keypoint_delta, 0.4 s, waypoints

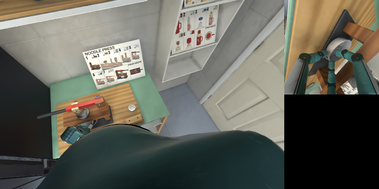R -355 822 218, -19 77 61, -23 -64 73, 28, tips 0 -21 152, 19 11 152, -21 12 156. Base. Camera 889, 0 87 49, 100 0 0

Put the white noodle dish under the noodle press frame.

R488510502499497503501502497t500499500i500500501m503499497 B500500500
